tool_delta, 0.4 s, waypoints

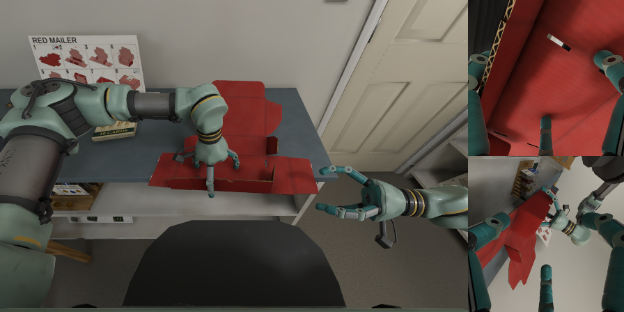R 224 391 216, -97 16 19, -15 -99 2, 99, tips 0 -58 147, 50 29 147, -50 29 147. L -62 455 327, 0 100 -5, -84 3 54, 129, tips 0 72 146, 61 -35 147, -65 -38 146. Base. Head 0 49. Camera 1273, 0 75 66, 100 0 0

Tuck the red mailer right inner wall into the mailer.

R507498495499500502501t500500500i500500500m500500500 L500501517503504502486t500498501i500499500m504503502 B500500500
